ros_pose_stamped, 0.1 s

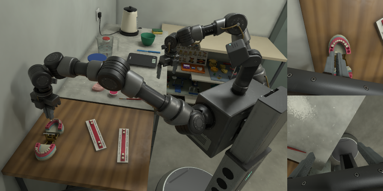R 453 61 120, 0 0 -100, 0 -100 0, 110. L 460 726 87, -1 -1 -100, -84 -55 1, 7. Base. Camera -297 838 774, 61 -51 -61, -58 -81 10
right_pose: {position: {x: 0.4534, y: 0.0607, z: 0.1205}, orientation: {x: 1.000, y: 0.000, z: 0.000, w: 0.000}}
right_gripper: {position: 0.1100}
left_pose: {position: {x: 0.4604, y: 0.7264, z: 0.0873}, orientation: {x: 0.879, y: -0.476, z: -0.001, w: 0.004}}
left_gripper: {position: 0.0067}
base: {forward: 0.0000, left: 0.0000, turn_left: 0.000}

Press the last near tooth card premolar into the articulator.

right_pose: {position: {x: 0.4528, y: 0.0603, z: 0.1208}, orientation: {x: 1.000, y: 0.000, z: 0.000, w: 0.000}}
left_pose: {position: {x: 0.4672, y: 0.7357, z: 0.0869}, orientation: {x: 0.873, y: -0.488, z: 0.001, w: 0.000}}
left_gripper: {position: 0.0049}
